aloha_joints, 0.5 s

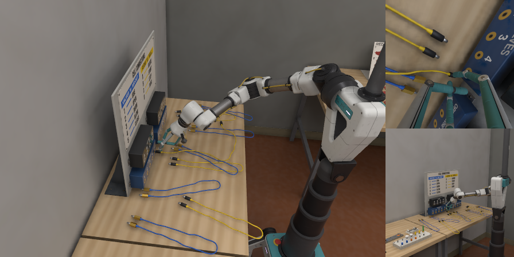R joints 51 44 -66 93 36 -70 62, 718 -303 34, 48 -11 -87, 85 -19 50, 35, tips 0 41 169, 13 8 199, -13 8 199. Torso joints 450. Base. Camera 672 849 1052, -7 -79 -61, -100 6 3
[0.883, 0.774, -1.156, 1.625, 0.628, -1.227, 1.082, 0.20, 0.000, 0.041, 0.169, 0.013, 0.008, 0.199, -0.013, 0.008, 0.199, 0.450, 0.000, 0.000, 0.000]

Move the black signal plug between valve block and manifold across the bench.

[0.850, 0.761, -1.165, 1.586, 0.594, -1.173, 1.076, 0.20, 0.000, 0.041, 0.170, 0.014, 0.008, 0.199, -0.014, 0.008, 0.199, 0.450, 0.000, 0.000, 0.000]
